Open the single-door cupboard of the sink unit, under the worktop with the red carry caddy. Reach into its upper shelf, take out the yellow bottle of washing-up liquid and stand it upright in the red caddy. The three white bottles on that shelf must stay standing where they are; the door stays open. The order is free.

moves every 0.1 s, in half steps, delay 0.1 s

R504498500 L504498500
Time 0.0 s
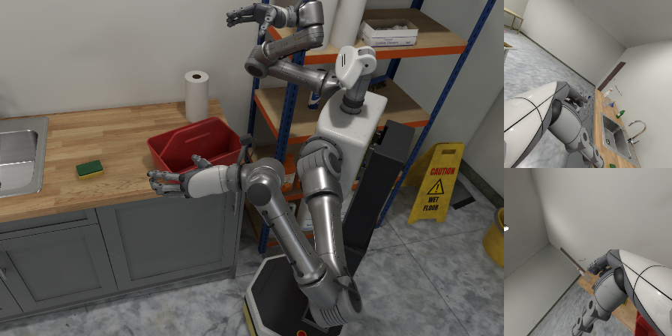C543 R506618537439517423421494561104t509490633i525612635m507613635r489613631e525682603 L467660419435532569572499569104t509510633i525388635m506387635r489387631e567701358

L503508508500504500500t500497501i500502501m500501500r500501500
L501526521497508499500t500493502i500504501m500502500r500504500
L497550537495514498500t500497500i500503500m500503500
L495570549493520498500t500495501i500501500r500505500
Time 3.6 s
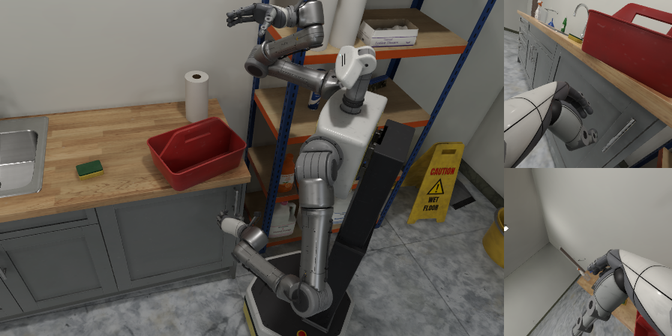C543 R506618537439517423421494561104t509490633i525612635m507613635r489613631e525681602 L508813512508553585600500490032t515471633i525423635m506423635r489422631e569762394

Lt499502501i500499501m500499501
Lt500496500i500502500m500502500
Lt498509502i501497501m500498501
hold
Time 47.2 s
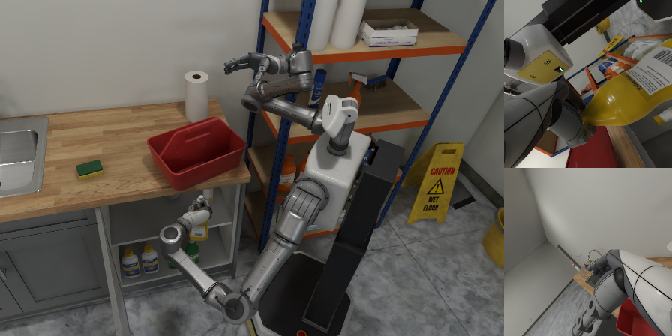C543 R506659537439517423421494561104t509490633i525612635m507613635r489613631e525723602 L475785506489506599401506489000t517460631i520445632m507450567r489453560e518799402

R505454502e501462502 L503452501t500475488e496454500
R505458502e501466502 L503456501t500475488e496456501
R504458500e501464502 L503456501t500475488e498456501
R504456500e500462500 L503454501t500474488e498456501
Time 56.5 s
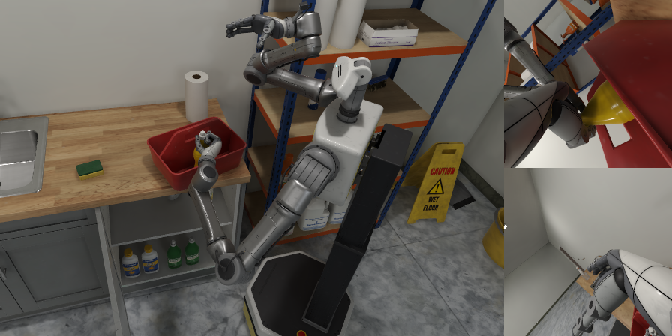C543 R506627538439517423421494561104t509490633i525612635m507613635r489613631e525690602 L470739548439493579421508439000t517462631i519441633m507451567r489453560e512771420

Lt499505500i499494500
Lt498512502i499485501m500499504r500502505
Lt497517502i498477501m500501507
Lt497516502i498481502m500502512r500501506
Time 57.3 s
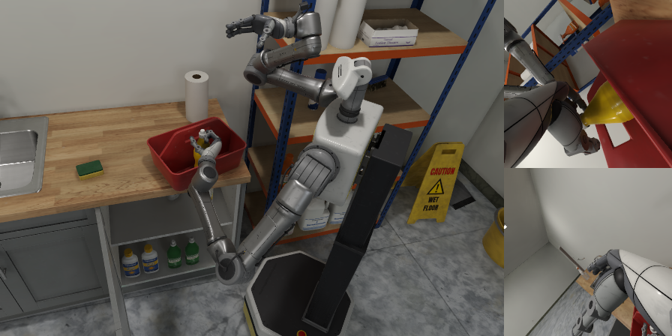C543 R506627538439517423421494561104t509490633i525612635m507613635r489613631e525690602 L470739548439493579421508439040t512488634i516411635m507453582r489456570e512771420

Lm500500501
Lm500500497
hold
hold
Lm500500498
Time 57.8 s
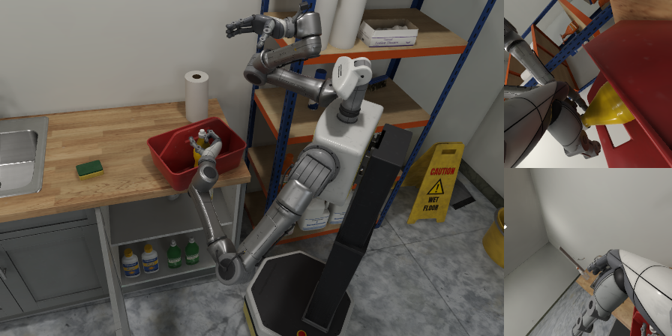C543 R506627538439517423421494561104t509490633i525612635m507613635r489613631e525690602 L470739548439493579421508439043t512490634i516409635m507453583r489457571e512771420

L504498499m500500498
L514498486m499500498
L524498472
L533498462
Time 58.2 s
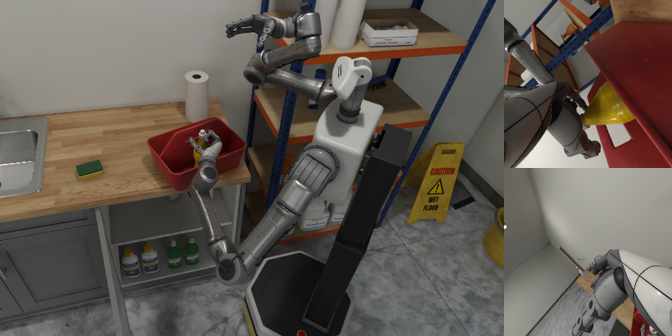C543 R505627538439517423421494561104t509490633i525612635m507613635r489613631e525690602 L471739547439493579421508439043t512490634i516409635m507453580r489457571e513771419

L534496460500500500500i500499500
L536490459m501500500
L536480459t500502500i500498500
L539462456i500498500
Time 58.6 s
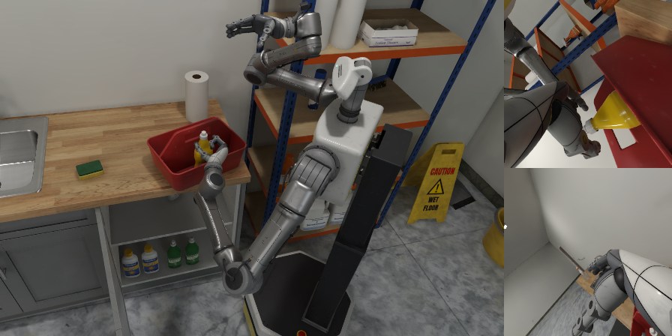C543 R506627537439517423421494561104t509490633i525612635m507613635r489613631e525690602 L478738538439494579421508439044t512490634i516408635m506453580r489457571e518770410

L541446451i500498500
L543438450t500503500i500497500
L542440452i500498500
L533452462t500503500i500498500
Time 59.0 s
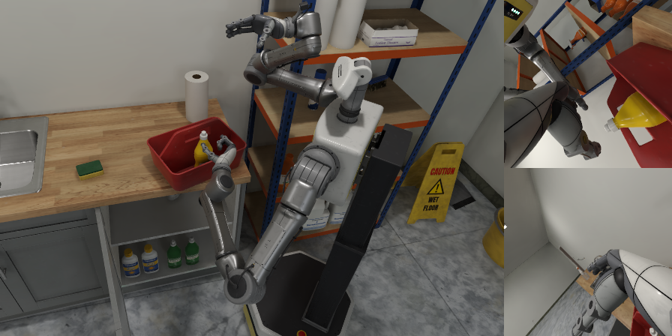C543 R506627538439517423421494561104t509490633i525612635m507613635r489613631e525690602 L485729528439494579421508439047t512492634i516405635m507453580r489457571e519761397

L524464474
L515480488
hold
hold
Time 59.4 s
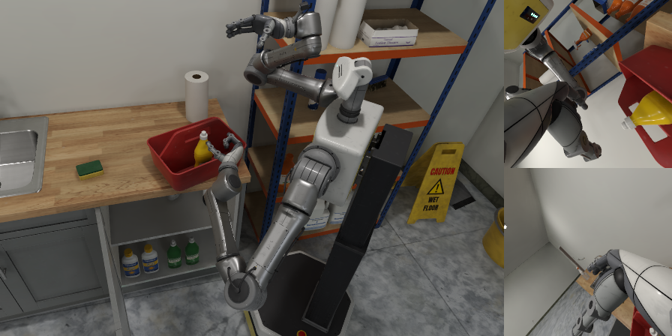C543 R506627537439517423421494561104t509490633i525612635m507613635r489613631e525690602 L490721522439494579421508439050t511495634i516404635m507453580r489457571e519753390

hold
hold
hold
hold
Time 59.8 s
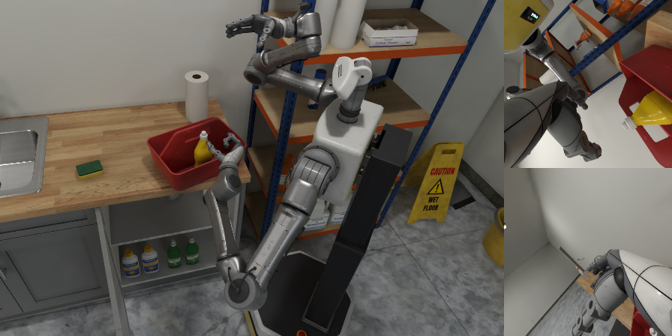C543 R506627538439517423421494561104t509490633i525612635m507613635r489613631e525690602 L490721522439494579421508439051t511495634i516404635m507453580r489457571e519754390

L503498501
hold
hold
hold
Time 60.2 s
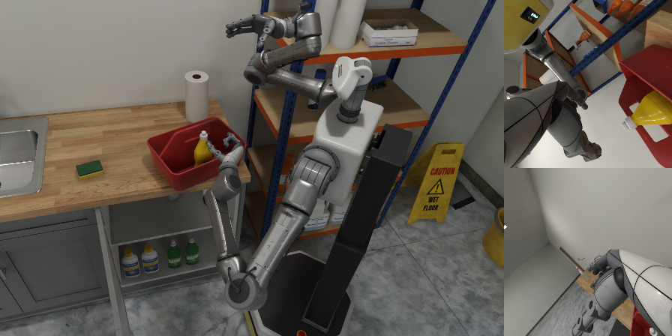C543 R506627538439517423421494561104t509490633i525612635m507613635r489613631e525690602 L490721522439494579421508439051t511495634i516404635m507453580r489457571e519754390

hold
hold
hold
hold
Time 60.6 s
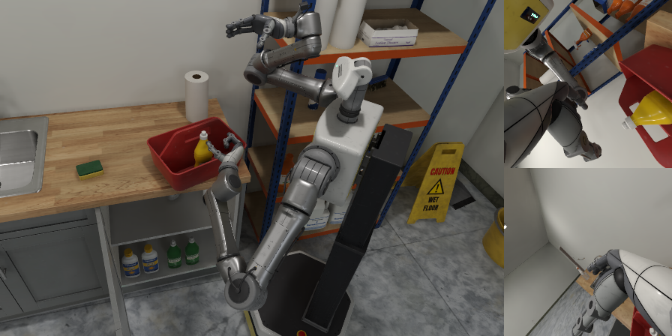C543 R506627538439517423421494561104t509490633i525612635m507613635r489613631e525690602 L490721522439494579421508439051t511495634i516404635m507453580r489457571e519754390

done
